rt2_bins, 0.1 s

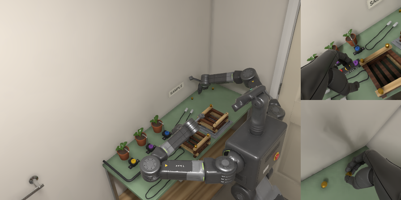R 652 -435 43, 18 10 -98, 49 -87 0, 7, tips 16 36 125, 24 57 125, 6 59 126, -9 40 59, -21 40 54. L 377 81 163, -1 -17 -98, -100 5 0, 40, tips 15 -19 125, 24 -74 125, 7 -74 125, -10 -41 66, -21 -39 59. Base. Camera -375 939 1391, 59 -51 -63, -71 -70 -10

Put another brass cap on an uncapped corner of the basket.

0 118 142 134 128 128 128 255 128 128 128 128 128 128 128 128 128 128 128 128 128 128 127 128 128 128 128 128 128 150 128 128 128 128 128 128 128 128 128 128 128 128 128 128 128 128 128 128
